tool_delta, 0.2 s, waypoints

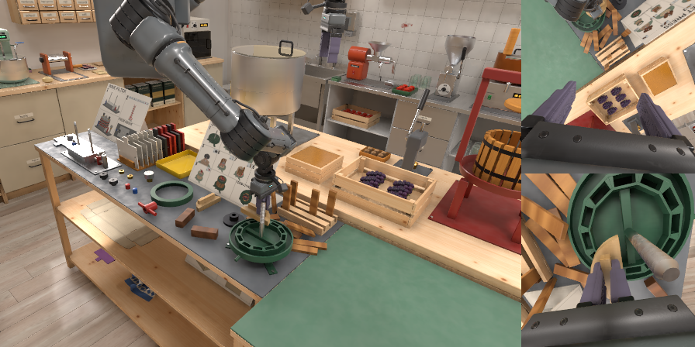R 44 687 1042, 0 100 0, -64 0 -77, 13. L 220 180 1162, 0 100 0, -9 0 100, 94. Base. Camera 817, 3 46 89, 100 -5 0

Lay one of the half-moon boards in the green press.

R506491501500500500487 L500500500 B500500500
